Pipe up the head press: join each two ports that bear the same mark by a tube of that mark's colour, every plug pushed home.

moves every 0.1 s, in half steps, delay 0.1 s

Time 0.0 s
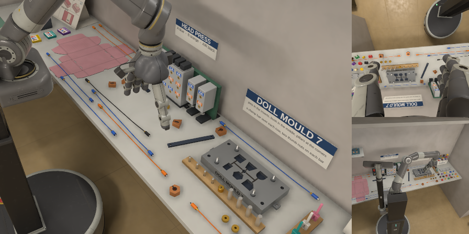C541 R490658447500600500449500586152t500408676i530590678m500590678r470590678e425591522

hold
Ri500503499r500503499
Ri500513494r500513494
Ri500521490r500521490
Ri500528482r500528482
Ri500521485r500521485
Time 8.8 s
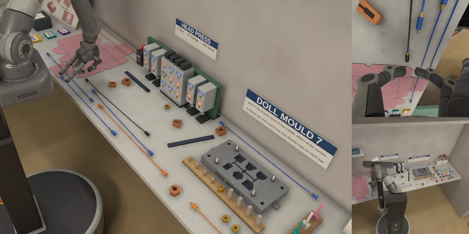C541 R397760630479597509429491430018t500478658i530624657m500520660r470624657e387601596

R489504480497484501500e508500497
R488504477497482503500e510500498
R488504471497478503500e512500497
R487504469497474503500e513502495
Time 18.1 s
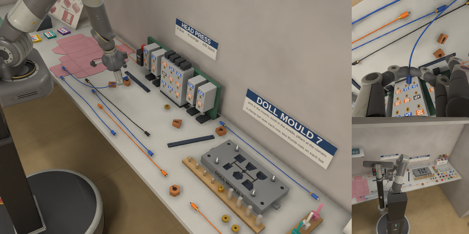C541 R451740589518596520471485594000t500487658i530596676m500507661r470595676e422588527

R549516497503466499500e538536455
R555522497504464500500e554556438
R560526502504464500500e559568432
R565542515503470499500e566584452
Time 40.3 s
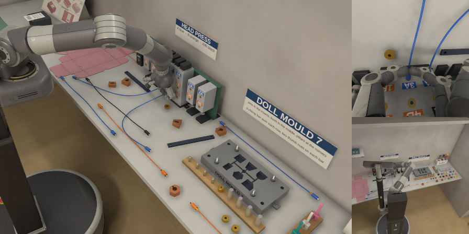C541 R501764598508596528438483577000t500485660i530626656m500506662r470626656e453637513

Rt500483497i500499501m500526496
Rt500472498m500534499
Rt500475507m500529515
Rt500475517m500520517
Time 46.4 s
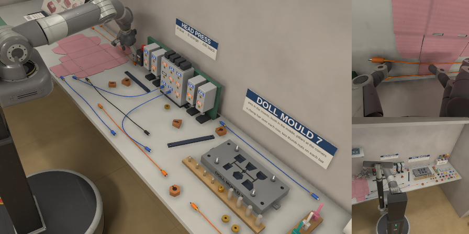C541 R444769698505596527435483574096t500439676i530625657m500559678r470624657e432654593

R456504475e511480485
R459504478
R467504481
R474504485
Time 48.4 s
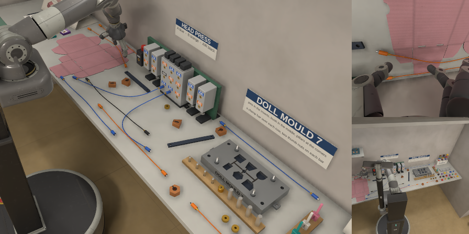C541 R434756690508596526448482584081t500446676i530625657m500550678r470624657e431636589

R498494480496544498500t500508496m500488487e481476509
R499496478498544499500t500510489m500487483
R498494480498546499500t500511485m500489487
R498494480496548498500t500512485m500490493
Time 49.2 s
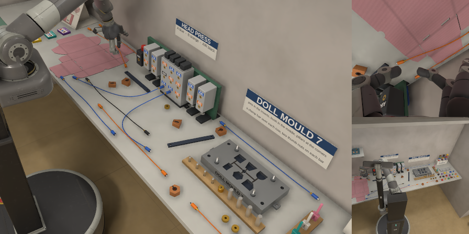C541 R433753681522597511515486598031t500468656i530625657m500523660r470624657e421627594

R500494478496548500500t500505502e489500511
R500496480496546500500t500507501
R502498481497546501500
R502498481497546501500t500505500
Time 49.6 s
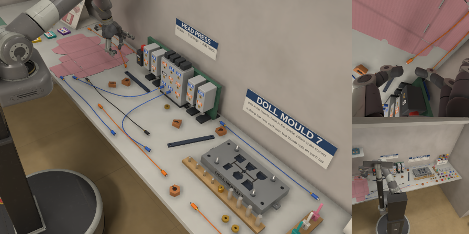C541 R433752676524597500550488586024t500473658i530625657m500521660r470624657e419627596

R503498482497546501500t500504500
R506502485497546501500t500499500m500499500
R511508489499542502500t500502498i500498501m500493497r500497502
R514512493498538504500t500502500i500500499m500499500r500500499
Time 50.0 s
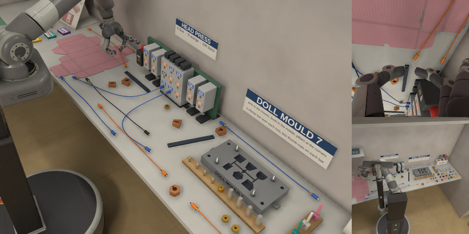C541 R435753672521597491576490564021t500475658i530624658m500519660r470624658e417629598

R520518500499534502500t500504499i500499501m500495498r500498501
R521522507499526502500t500501501i500502498m500503502r500503498
R513516505499514502500m500503501r500502499
Re504510500
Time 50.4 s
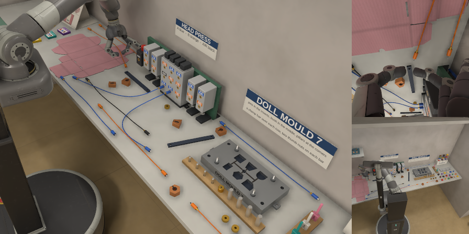C541 R438757673517598486588492547017t500478658i530623659m500518660r470625657e418635600

Ri500502498
Ri500503497
R503506503i500503497
R513532514
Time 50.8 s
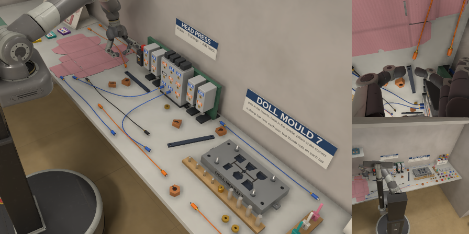C541 R439757673517598486588492548019t500477658i530620662m500520660r470625657e419636600

R522558525499500497500i500503497
R521568526i500503497
R514564523i500503497
R507550514i500503497
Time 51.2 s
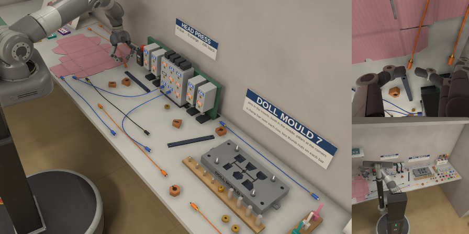C541 R443771678517597485588492547019t500477658i530617664m500520660r470625657e416651606

R506538507
R503524503i500505496
R500512500
R501508498i500506494
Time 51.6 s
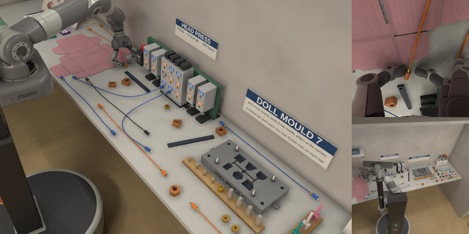C541 R443776679518597486588491548019t500478657i530619662m500520660r470625657e416655607

Ri500507493
hold
hold
Ri500507494
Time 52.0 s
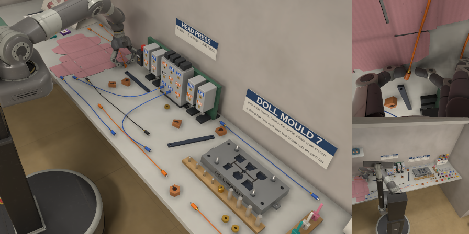C541 R443776679518597486587491548019t500478657i530621661m500520660r470625657e416656607

Ri500507493
Rt500504501i500504496m500495500
Ri500502498
Rm500495500
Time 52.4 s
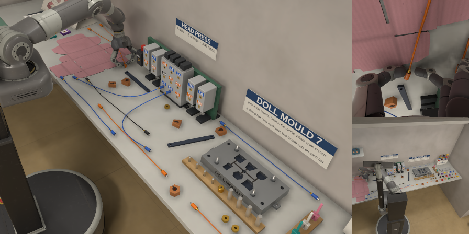C541 R443776679518597486587491548014t500480657i530622659m500517660r470625657e416656607

Rt500503501m500495500
Rt500503501m500495500
Rm500495500
Rt500503501i500502498m500495500
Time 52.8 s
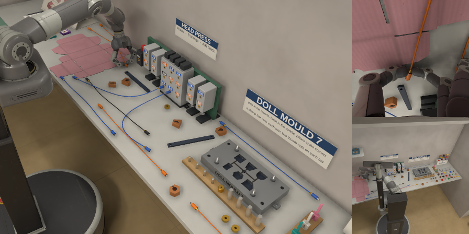C541 R443776679518597486587491548006t500483657i530622659m500512660r470625657e416656607

Rt500499500m500499499
Rt500507496i500500499m500486491r500497502
Rt500516490i500497502m500474481r500494505
Rt500521486i500494505m500468474r500493506
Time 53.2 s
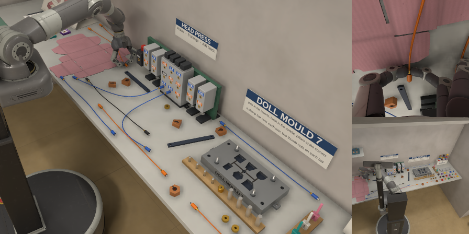C541 R443776679518597486587491548000t500485656i530620661m500507657r470622659e416656607

Rt500519488i500493506m500472479r500492506
Rt500517490i500493506m500475482r500492506
Rt500515492m500477485r500492506
Rt500513493m500479487r500492505
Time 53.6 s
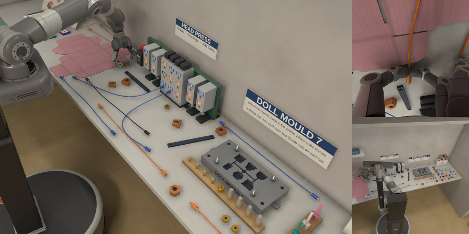C541 R444776680519597487587490548000t500486656i530617664m500507658r470613666e416655607

Rt500511494i500496503m500482489r500492505
R497504497t500509495i500498502m500485491r500496503
Rt500507497i500499501m500488494r500499500
R495494496i500500499m500489494r500502498e506502496
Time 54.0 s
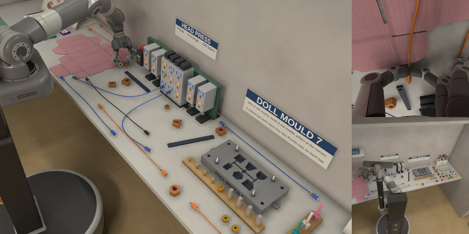C541 R444776680519597487587489547000t500486657i530616664m500507659r470607670e416655607

R494476493497498503500
R492452483499492502500t500509495m500487492r500504498
R481426468500488500500m500486491r500502499
R470418448501486498500i500503498m500485491r500497502
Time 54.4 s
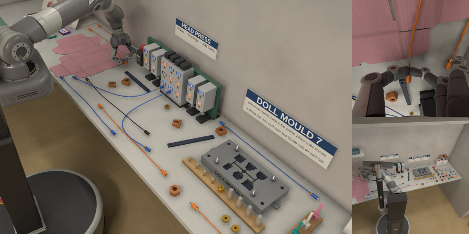C541 R441767676519597487585490552000t500486657i530611668m500507660r470610668e418644603

R461422433501484498500t500510495i500501499r500493504
R457428423498484499500t500510494m500484490r500493504e505392443
R454428420498486499500t500511494m500483489e499400441
R455430416501484498500i500498501m500482488r500499501e492400436
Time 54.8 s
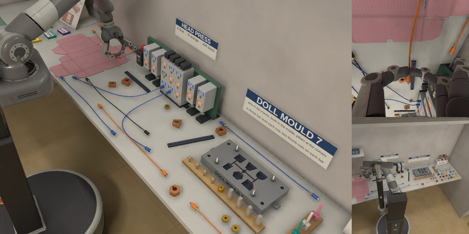C541 R432750660523597491578488562000t500486658i530611668m500507660r470603672e419619591

R465434409501478498500t500512493i500497502m500481488r500501499
R488446401499470497500r500503499
R519468395502460496500t500513493i500498501m500480487
R545488395503454497500t500513492m500479486r500502499
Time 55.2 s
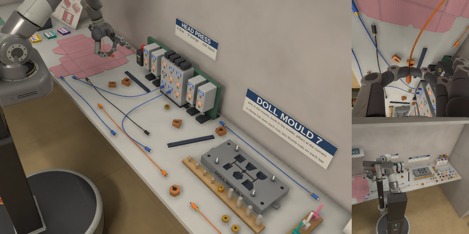C541 R429739639527596499561484578000t500486658i530608670m500507660r470606671e416599574

R563502397503452497500e513460412
R572508402503450497500t500514491i500498501m500478485e516470416
R572510402503450497500t500515491i500497501m500477484r500499500e515476419
R572510402506450496500e515480419
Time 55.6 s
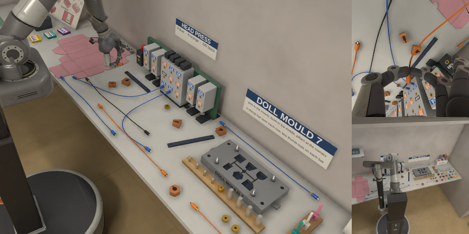C541 R444740618527595513527480594000t500487658i530606670m500507660r470606671e418591555

R570512402507450499500t500516490i500498501m500476483
R563510414506456501500i500499501m500475482r500499501
R546506439504468500500
R531504459503478499500t500517489i500498501m500473481r500498501
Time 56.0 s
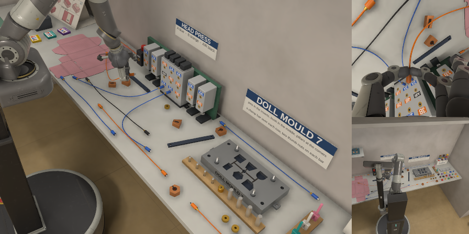C541 R457742600522594526495475597000t500487658i530604671m500508660r470604671e422589541

R526504465503482499500e497496497
R530504465503482499500t500518488i500498501m500472479r500498501e486494522
R538504457503478499500e491498522
R552508435504466500500t500519487i500498501m500471478r500498501e508508506
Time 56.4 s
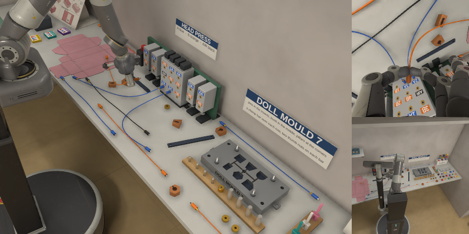C541 R464743592518593531479473594000t500487658i530602672m500507661r470602672e420588542

R567510413506454502500m500470477
R577514407507450503500t500520486i500497501m500470476r500497501
R577524420507454503500
R580544456506464502500t500521485i500498501m500469474r500498501
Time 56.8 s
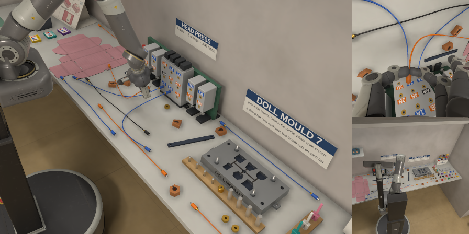C541 R479746573503592540448467579000t500487658i530599674m500507661r470599674e430596538

R580560495502476501500
R576572530500490500500i500498501m500467473r500498501
R569574551
R560564554t500522484i500498501m500466472r500498501e542578529
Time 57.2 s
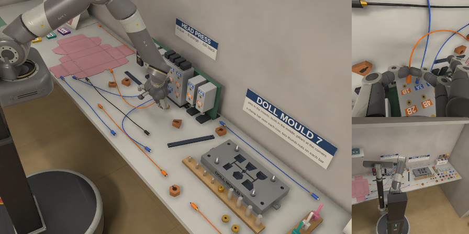C541 R496761577497591541440466572000t500487658i530598674m500507661r470598674e444615542

R552546546501502498500
R543524538t500523483i500498501m500465471r500498501
R529506528
R514498517t500521485i500497502m500468474r500497502
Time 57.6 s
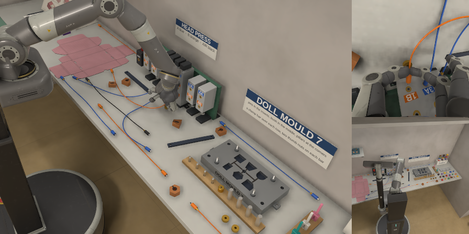C541 R505768585497591541440466572000t500487659i530596675m500507661r470596675e448625547

Rt500519487i500493503m500472478r500493503
Rt500516490i500492503m500476483r500491504
R500500500t500512492m500481487r500494502
Ri500514494r500514494
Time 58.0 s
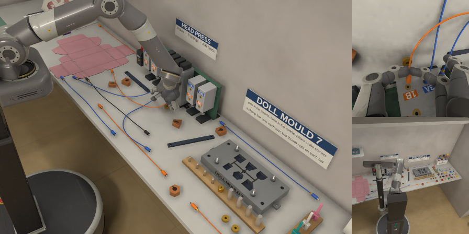C541 R506767585498591541440466573000t500487659i530589678m500507661r470589679e448626547

Ri500521489r500521489
Ri500521489r500521489
Ri500520487r500520487
Ri500516488r500518487
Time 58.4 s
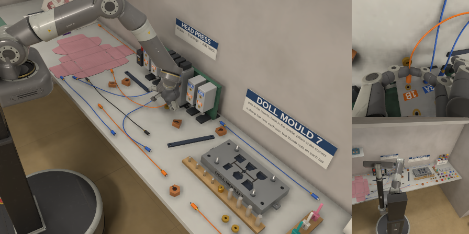C541 R506768585498591541440466573000t500487659i530611667m500507661r470611667e448626547

Ri500514490r500515488
Ri500509492
hold
hold
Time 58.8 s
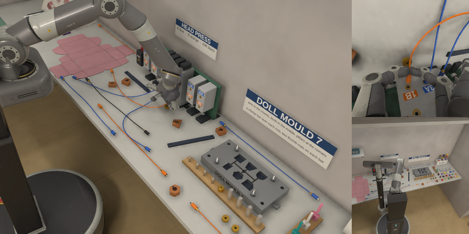C541 R506768585498591541440466573000t500487659i530625656m500507661r470626656e448626547

hold
R507500503501496498500
R512498507501494498500
R512500507
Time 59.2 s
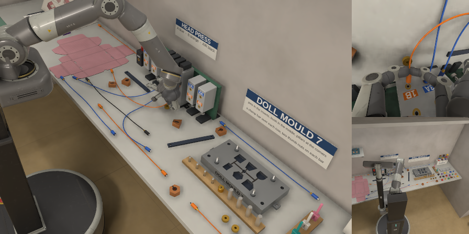C541 R507767586498591541438466571000t500487659i530626655m500507661r470626655e449626547

R510500507
R508498506
R507498505
R505496504
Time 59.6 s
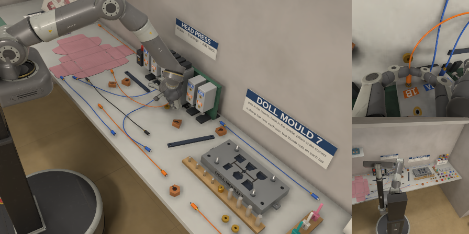C541 R508768587497591541438466571000t500487659i530626655m500507661r470626655e449628548

R505492504
R506488502
R506486501
R506486501
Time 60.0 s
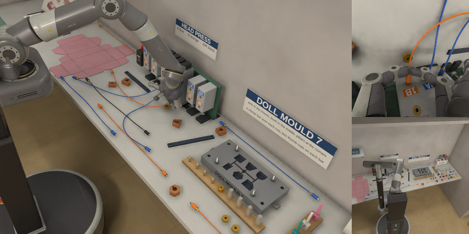C541 R508766587497591541438466571000t500487659i530626655m500507661r470626655e448627548

R509484499
R509484499
R510484502
R511486505
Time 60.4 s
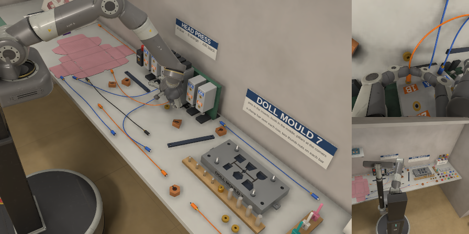C541 R509765586497591541438466571000t500486660i530626655m500507662r470626655e448626548

R514490508
R516490509
R519490512
R521490513
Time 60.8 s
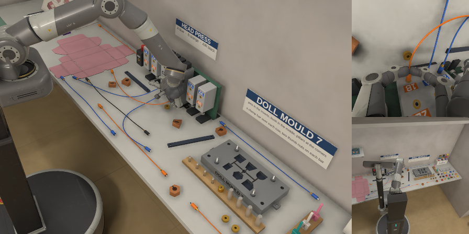C541 R509764587496591541438466571000t500486660i530626655m500508662r470626655e448626549

R522490516
R522492516
R522492516
R523492516
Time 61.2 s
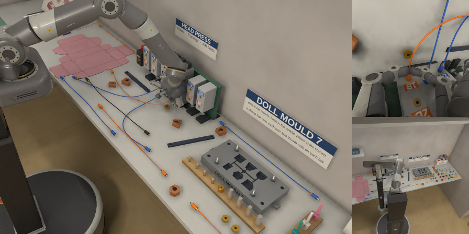C541 R510764587496591541438466571000t500486660i530626655m500508662r470626655e448627549

hold
hold
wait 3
R524490519
R526490522
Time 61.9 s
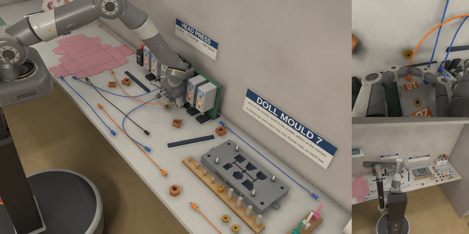C541 R510764587496591541438466571000t500486660i530626655m500508662r470626655e448627549

hold
R526490522
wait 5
R512492512
R502494501
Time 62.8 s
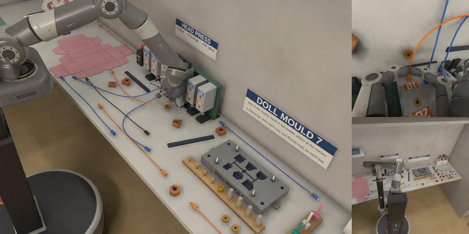C541 R510764587496591541438466571000t500486660i530626655m500508662r470626655e448627549

R498496499
R498496499
R498496499
hold
